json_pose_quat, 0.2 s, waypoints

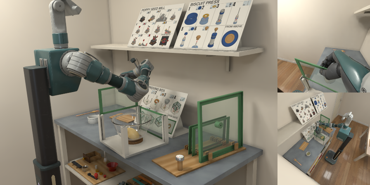R 461 115 336, -65 13 -75, 3 99 14, 0, tips 15 38 124, 20 54 125, 4 53 124, -13 51 121, -28 53 110. Base. Camera -548 -1362 710, 60 76 -23, 77 -63 -5
{"arm": {"position": [0.461, 0.115, 0.336], "rotation": [0.347, 0.013, -0.935, -0.072], "gripper": 0.000, "thumb": [0.015, 0.038, 0.124], "index": [0.020, 0.054, 0.125], "middle": [0.004, 0.053, 0.124], "ring": [-0.013, 0.051, 0.121], "little": [-0.028, 0.053, 0.110]}, "base": [0.000, 0.000, 0.000]}

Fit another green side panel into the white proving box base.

{"arm": {"position": [0.461, 0.113, 0.328], "thumb": [0.015, 0.046, 0.122], "index": [0.020, 0.051, 0.124], "middle": [0.004, 0.052, 0.124], "ring": [-0.013, 0.050, 0.121], "little": [-0.028, 0.052, 0.110]}}
